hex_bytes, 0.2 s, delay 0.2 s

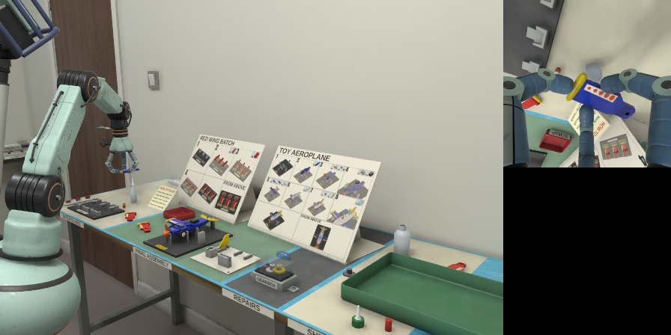R -529 388 1765, 0 100 2, 76 -1 65, 34, tips 0 -25 132, 22 12 132, -22 12 132. Base. Camera 518, 0 21 98, 100 2 0

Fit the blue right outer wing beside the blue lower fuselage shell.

59F7807F77E0807630DD1800800800800800800800800800800800800
